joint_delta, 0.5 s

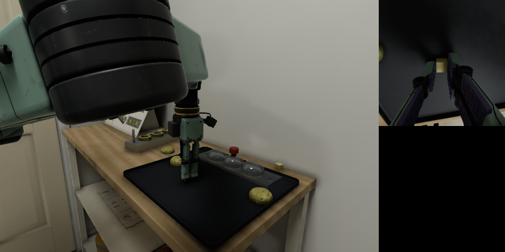R joints 74 103 -86 124 -77 86 62, 615 -78 36, 0 0 -100, -22 -98 0, 17. Torso joints 618. Base. Camera 298 -487 281, 60 76 -23, 78 -62 0

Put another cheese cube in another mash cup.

R464541559469567535505498
